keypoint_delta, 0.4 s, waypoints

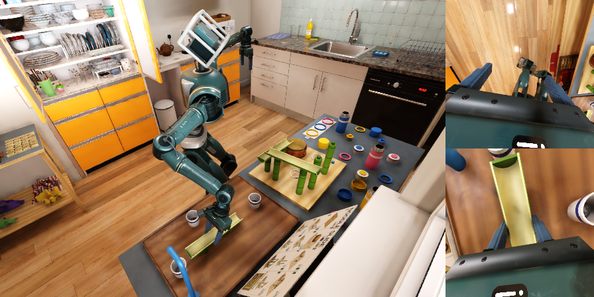R -97 843 494, -32 90 -29, -66 1 75, 49. L 130 508 1552, 1 100 0, 37 -1 -93, 110. Base. Camera 896, -4 62 79, 100 6 0

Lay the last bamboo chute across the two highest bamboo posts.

R502475500493500506503500498 L500500499499500501500499501 B500500500
